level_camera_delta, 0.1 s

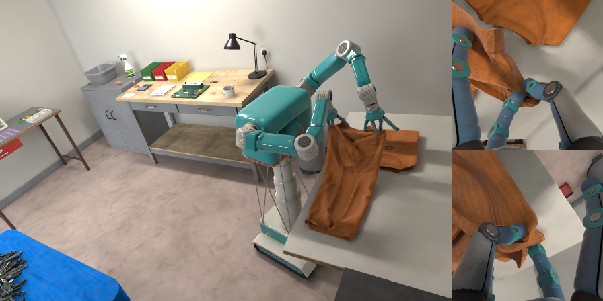R 348 950 1501, 21 95 24, 41 -31 86, 0, tips 0 -11 122, 75 0 122, 0 1 124, -75 0 122. L 545 955 1381, 25 96 -13, 69 -8 72, 0, tips 0 1 123, 76 0 122, 0 -12 122, -83 0 119. Base. Camera 2000, -13 54 83, 97 23 0

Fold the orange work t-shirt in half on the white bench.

R503485505503502499500t500527479i501500500m500462458r500500500 L503485505499498497500t500473475i501500500m500538466r498500498 B500500500
